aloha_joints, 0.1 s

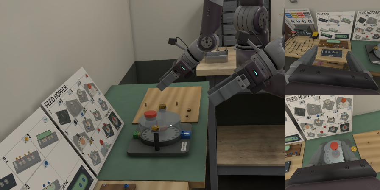R joints -30 -3 58 111 -120 42 -15, 430 -124 232, 72 -26 -64, -34 -94 -1, 56. L joints 52 -5 39 123 102 52 12, 399 350 338, 85 -15 -50, -29 -93 -23, 94. Torso joints 788. Base. Camera 699 1215 678, -13 -93 -33, -98 18 -10
[0.915, -0.095, 0.673, 2.144, 1.787, 0.901, 0.210, 1.00, -0.527, -0.044, 1.015, 1.937, -2.092, 0.740, -0.254, 0.59, 0.788, 0.000, 0.000, 0.000]

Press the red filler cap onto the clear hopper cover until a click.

done
